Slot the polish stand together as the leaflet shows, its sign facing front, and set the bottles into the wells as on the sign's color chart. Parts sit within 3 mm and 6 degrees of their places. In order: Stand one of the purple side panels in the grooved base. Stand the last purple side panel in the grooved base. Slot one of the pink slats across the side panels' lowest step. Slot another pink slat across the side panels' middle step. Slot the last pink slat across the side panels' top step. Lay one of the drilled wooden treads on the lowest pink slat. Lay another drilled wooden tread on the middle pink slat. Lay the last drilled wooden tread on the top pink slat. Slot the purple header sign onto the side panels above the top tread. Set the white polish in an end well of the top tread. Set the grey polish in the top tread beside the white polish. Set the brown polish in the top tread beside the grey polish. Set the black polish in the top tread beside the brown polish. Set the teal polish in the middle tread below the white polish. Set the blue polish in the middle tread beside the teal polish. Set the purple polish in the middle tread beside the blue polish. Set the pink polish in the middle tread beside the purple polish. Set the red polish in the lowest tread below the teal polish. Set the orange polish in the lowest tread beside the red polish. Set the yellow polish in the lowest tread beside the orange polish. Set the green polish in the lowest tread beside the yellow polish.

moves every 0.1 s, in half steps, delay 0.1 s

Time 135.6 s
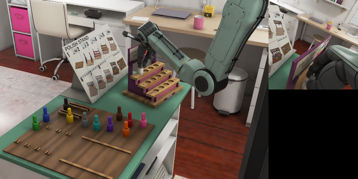C528 R512653602478596516540494591005t519543648i531567650m508567650r487552567e570623500

R500508500
hold
hold
Rt501506499i499495499m500497499
Rt501500500i500500501m500499500
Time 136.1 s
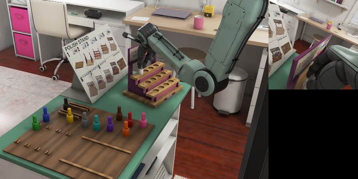C528 R512654602478596516541494591005t519543648i531567650m508567650r487552567e570623500

Rt500499500i500501500m500501500
hold
Rt500499500i500501499m500502500
Rm500502500
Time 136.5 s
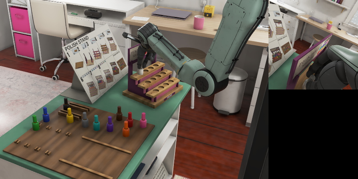C528 R512654602478596516541494591008t520541649i532568651m508568650r487552567e570623500

Rt500497500i500503500m500504500
Ri499503500
Rm500502500
R498502499t500501500i500502500m500501500r500499502
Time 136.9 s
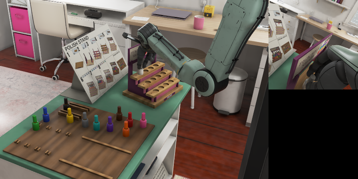C528 R512654602478596516541494591013t520539649i531571650m508572650r487552567e570623500

R498494499t500499500i500504500m500503500r500498506
R500480500t500498500i500505500m500504500
R500470500t500497500r500499507
R499468497r500499506
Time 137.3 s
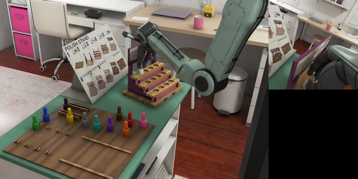C528 R512652602478596516540494591018t519538649i531575650m508575650r487550572e570623500

R495472490498496499500r500499506
R488480479498494499500
R479486463498490499500
R472492448497484501500
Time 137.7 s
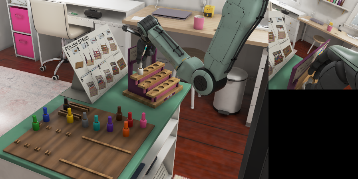C528 R510645599478596515537495593021t519536649i531577650m508576650r487548579e569623500

R463500436497480503500
R454506427497478503500
R444514423497476503500
R439520426498474506500
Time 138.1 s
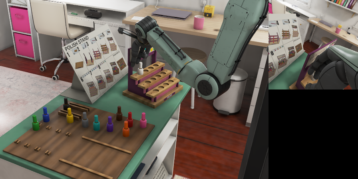C528 R500645583475596509523496597022t519536649i531577650m508576650r487548579e572624494

R436528427497476508500
R436530429497476508500
R436534429497476508500
R436534429499476508500
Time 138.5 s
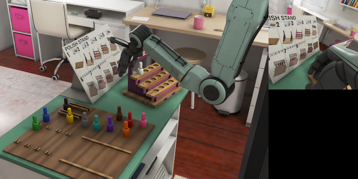C528 R488649569470595504506498600022t519536649i531577650m508576650r487548579e574625490

R436534429499476510500
R438536428497476509500
R438534428497478509500
R438534428497478509500
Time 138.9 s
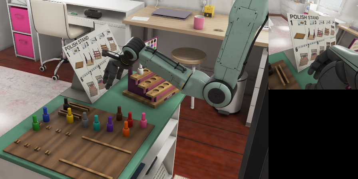C528 R473657552465594497488499599022t519536649i531577650m508576650r487548579e576625487

R441534431495478507500
R444534436495480507500
R451532447497482508500
R462528457497486508500
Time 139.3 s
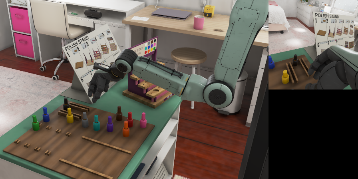C528 R459665535461591488471500596022t519536649i531577650m508576650r487548579e574625486

R473526469496490505500
R483526481497494503500
R491520490499496502500
R497510497
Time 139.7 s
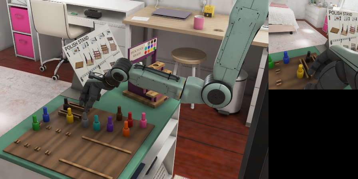C528 R453670529459590484464500593022t519536649i531577650m508576650r487548579e573625486

hold
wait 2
R499502502
hold
R499502502
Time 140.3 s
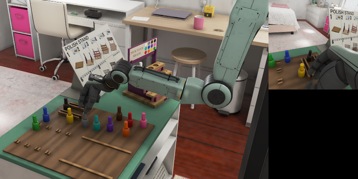C528 R453670529459590484464500593022t519536649i531577650m508576650r487548579e573625486

R499502502
R499502502
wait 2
R500514500
R500528500
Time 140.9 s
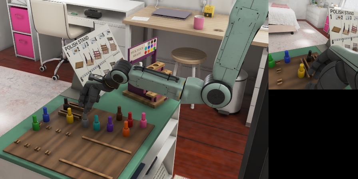C528 R453671529459590484464500593022t519536649i531577650m508576650r487548579e573625486

R500536500
R500536500
R500528500
R500520500
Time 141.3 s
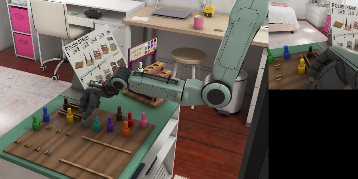C528 R453678529459590484464500593022t519536649i531577650m508576650r487548579e573625486

R502512501
R500504500
hold
Rt500502500i500497500m500498500
Rt500505500i500494500m500495500
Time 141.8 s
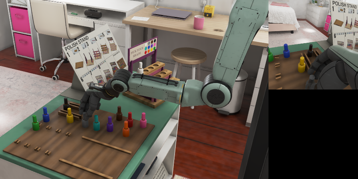C528 R453680529459590484464500593022t519536649i531577650m508576650r487548579e573625486

Rt500505500i500494500
Rt500505500i500493500m500495500
Rt500504500i500493500m500495500
Rt500504500i500493499m500495500
